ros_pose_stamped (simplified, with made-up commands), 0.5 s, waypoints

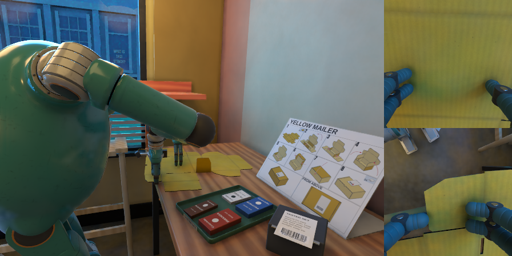R 333 -3 3, 6 12 -99, 41 90 13, 43, tips 0 -31 129, 12 28 130, -12 28 130. L 514 124 18, 0 -1 -100, 43 90 -1, 98, tips 0 59 145, 12 -56 146, -12 -55 146. Base. Camera -39 -792 401, 56 80 -20, 82 -57 3
right_pose: {position: {x: 0.3327, y: -0.0034, z: 0.0033}, orientation: {x: 0.213, y: 0.975, z: 0.064, w: 0.016}}
right_gripper: {position: 0.0425}
right_thumb: {thumb_x: 0.0000, thumb_y: -0.0315, thumb_z: 0.1294}
right_index: {index_x: 0.0115, index_y: 0.0282, index_z: 0.1302}
right_middle: {middle_x: -0.0115, middle_y: 0.0282, middle_z: 0.1302}
left_pose: {position: {x: 0.5143, y: 0.1239, z: 0.0182}, orientation: {x: 0.221, y: 0.975, z: -0.005, w: 0.004}}
left_gripper: {position: 0.0976}
left_thumb: {thumb_x: 0.0000, thumb_y: 0.0594, thumb_z: 0.1452}
left_index: {index_x: 0.0115, index_y: -0.0556, index_z: 0.1461}
left_middle: {middle_x: -0.0115, middle_y: -0.0551, middle_z: 0.1463}
base: {forward: 0.0000, left: 0.0000, turn_left: 0.000}

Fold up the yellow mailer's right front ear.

right_pose: {position: {x: 0.3403, y: 0.0074, z: 0.0365}, orientation: {x: 0.207, y: 0.959, z: 0.187, w: 0.041}}
right_gripper: {position: 0.0301}
right_thumb: {thumb_x: 0.0000, thumb_y: -0.0261, thumb_z: 0.1291}
right_index: {index_x: 0.0115, index_y: 0.0284, index_z: 0.1303}
right_middle: {middle_x: -0.0115, middle_y: 0.0284, middle_z: 0.1303}
left_pose: {position: {x: 0.5122, y: 0.1250, z: 0.0017}, orientation: {x: 0.223, y: 0.975, z: -0.004, w: 0.000}}
left_gripper: {position: 0.0944}
left_thumb: {thumb_x: 0.0000, thumb_y: 0.0552, thumb_z: 0.1454}
left_index: {index_x: 0.0115, index_y: -0.0555, index_z: 0.1469}
left_middle: {middle_x: -0.0115, middle_y: -0.0558, middle_z: 0.1469}
